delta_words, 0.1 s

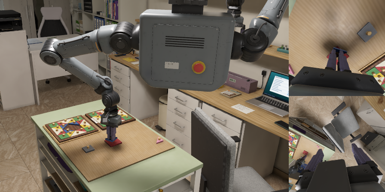R 459 335 1579, 0 100 0, 99 0 -17, 94. L -151 798 1353, 0 100 0, -92 0 39, 11. Base. Camera 866, 1 39 92, 100 -2 0

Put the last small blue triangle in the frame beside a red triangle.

L left 29 away 23 ccw 9 close 11 B500500500
